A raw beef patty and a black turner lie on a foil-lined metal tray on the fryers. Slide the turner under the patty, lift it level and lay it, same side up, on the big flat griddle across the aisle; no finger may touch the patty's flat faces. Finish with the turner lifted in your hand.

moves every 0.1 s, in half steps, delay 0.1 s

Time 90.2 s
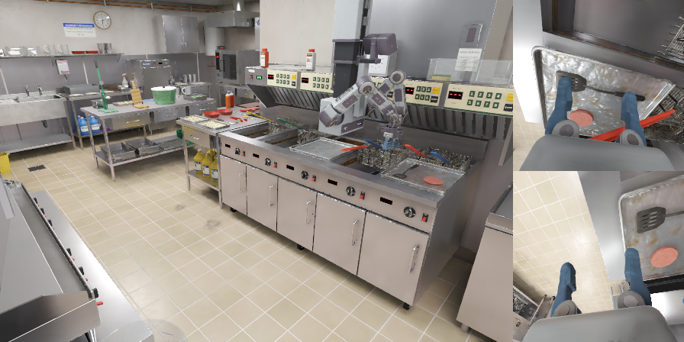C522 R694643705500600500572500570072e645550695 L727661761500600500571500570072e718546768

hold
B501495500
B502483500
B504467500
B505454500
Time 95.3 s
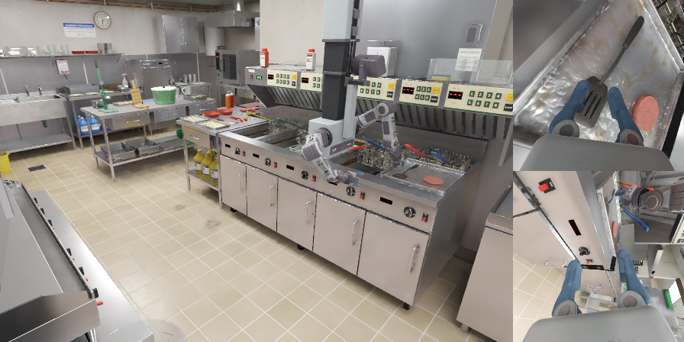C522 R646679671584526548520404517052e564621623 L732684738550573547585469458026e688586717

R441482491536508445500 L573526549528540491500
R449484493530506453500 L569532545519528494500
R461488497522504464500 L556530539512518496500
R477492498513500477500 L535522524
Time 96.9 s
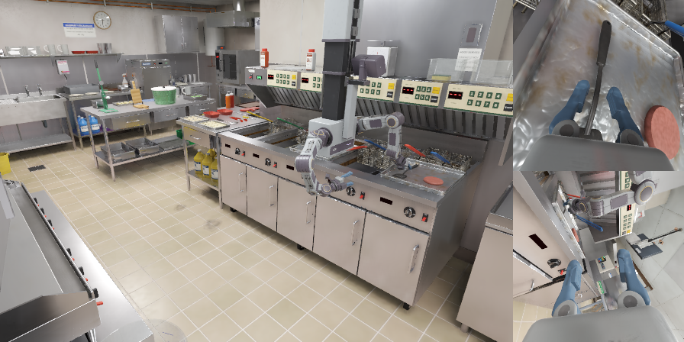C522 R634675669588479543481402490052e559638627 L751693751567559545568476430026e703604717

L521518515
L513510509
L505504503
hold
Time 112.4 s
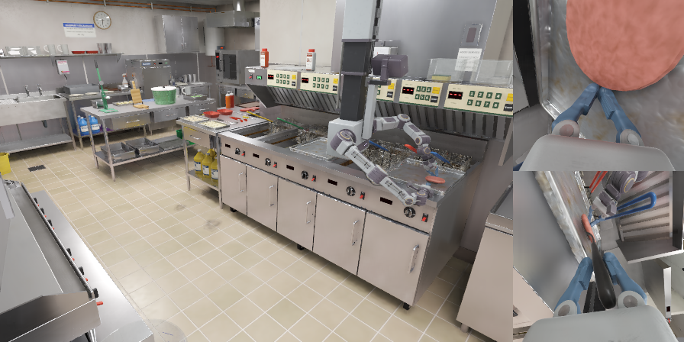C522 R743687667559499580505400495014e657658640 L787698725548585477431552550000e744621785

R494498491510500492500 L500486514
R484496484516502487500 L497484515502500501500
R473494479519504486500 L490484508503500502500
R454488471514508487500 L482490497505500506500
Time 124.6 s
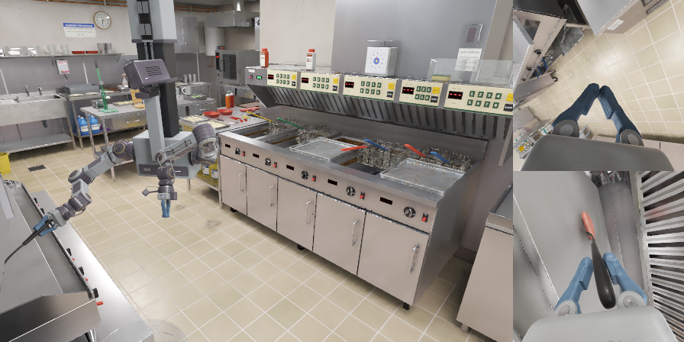C522 R281669518456524413483403482014e272655619 L403667542504587450510549586000e444584571

R527488555
R527488555503500499500
R529488557501500498500
R529488557501500498500
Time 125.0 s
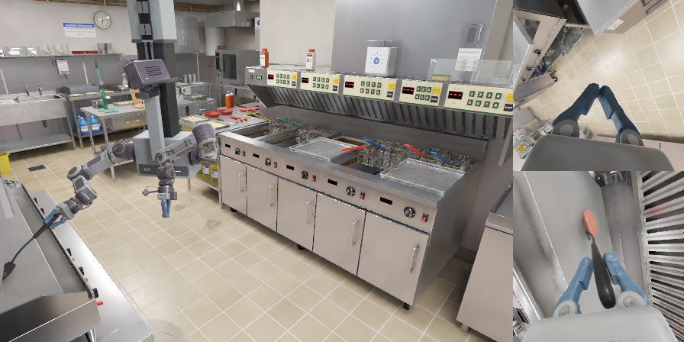C522 R286667527456527414482404480014e269652622 L403667542504587450510549586000e444584571

R528486554
R527482548497498501500e533546481
R535480537493496503500e570604497
R521482536492500504500e607650535
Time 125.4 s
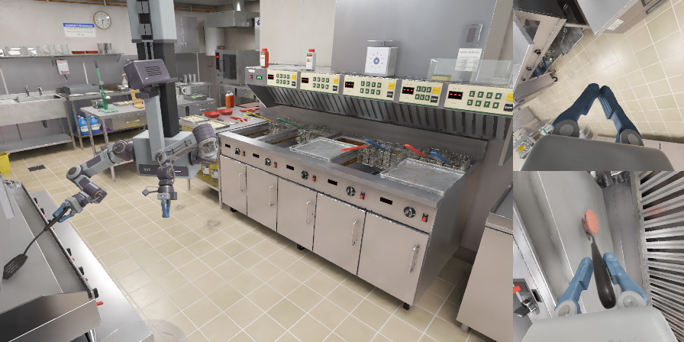C522 R291664536458527414481404479014e270653621 L403667542504587450510549586000e444584571

R503484541485506507500e603632555
R491484545479510512500e573590560
R493482539474508516500e539544549
R502482528473504515500e518520537
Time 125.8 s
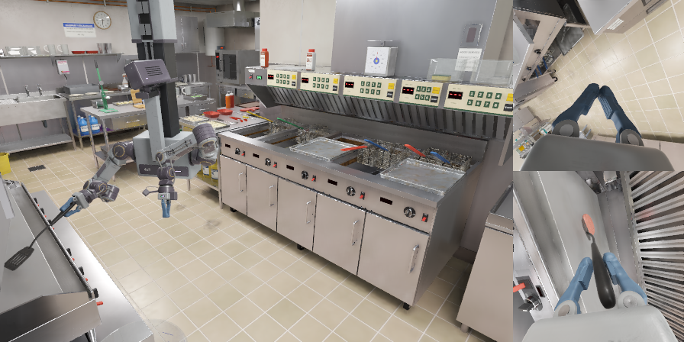C522 R294660542457520412484402486014e284673627 L403667542504587450510549586000e444584571

R506486519478502511500e509510528
R507490515483500507500e508506523
Re506504516
hold
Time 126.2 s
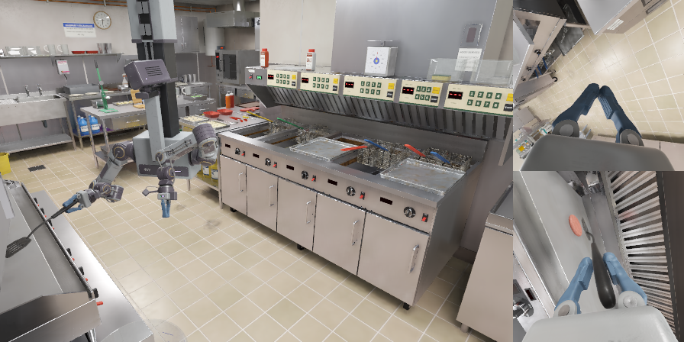C522 R295658546455505411491400499014e286676632 L403667542504587450510549586000e444584571

hold
R500498500500500500500
hold
hold
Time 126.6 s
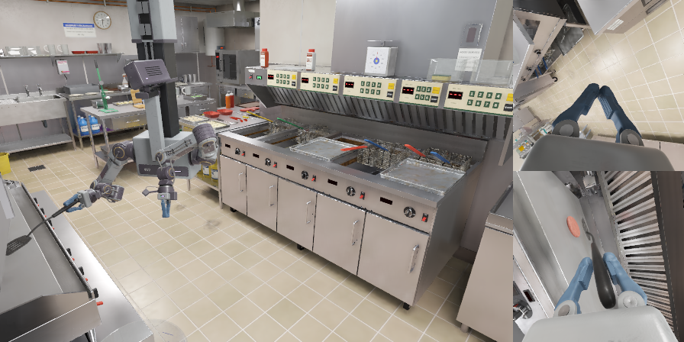C522 R295658546455503411491400500014e287676633 L403667542504587450510549586000e444584571

hold
hold
hold
hold
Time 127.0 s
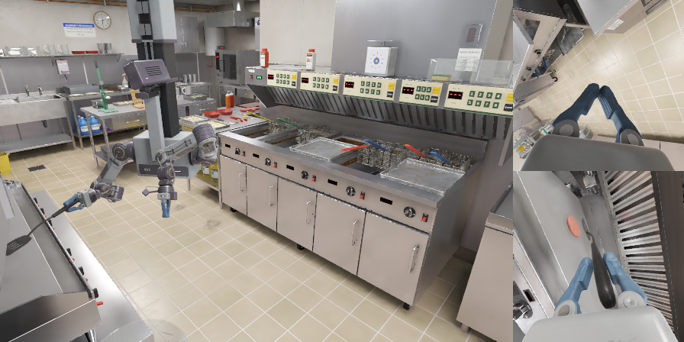C522 R295658546455504411491400500014e287676633 L403667542504587450510549586000e444584571

hold
hold
hold
hold
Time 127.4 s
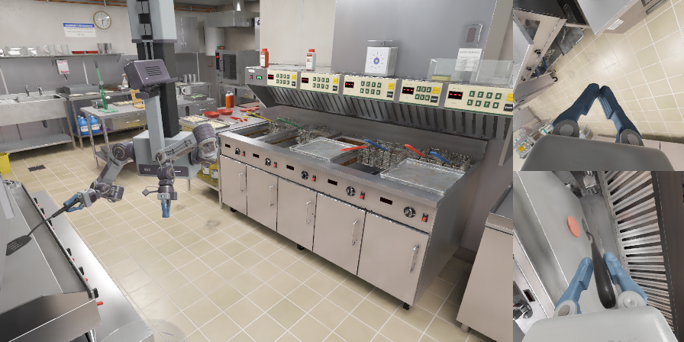C522 R295658546455504411491400500014e287676633 L403667542504587450510549586000e444584571

done
